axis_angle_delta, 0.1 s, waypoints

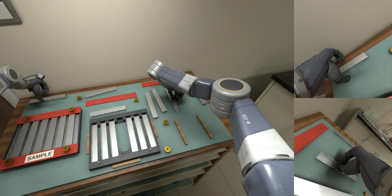R 649 -198 888, 0 0 -100, 17 -99 0, 0, tips 15 40 124, 24 53 125, 7 53 125, -10 40 61, -21 39 55. L 688 494 922, -1 0 -100, -98 -18 1, 60, tips 15 -9 125, 24 -84 125, 6 -84 125, -10 -41 66, -22 -39 59. Base. Camera 115 -5 1456, 69 -6 -72, -8 -100 0

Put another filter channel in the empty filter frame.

right position: 0.0 0.0 0.4; rotation: -0.99 0.04 0.10 0.4; gripper: 0.0; thumb: 0.1 1.0 -0.3; index: -0.2 -0.7 -0.3; middle: -0.1 -0.6 -0.2; ring: 0.0 0.1 -0.3; little: 0.1 0.1 -0.2
left position: -0.1 0.0 -0.1; rotation: 0.78 -0.35 -0.53 0.3; gripper: 5.9; thumb: 0.0 0.0 0.0; index: 0.0 0.0 0.0; middle: 0.0 0.0 0.0; ring: 0.0 0.0 -0.1; little: 0.0 0.0 0.0
base: 0.1 -0.1 0.0
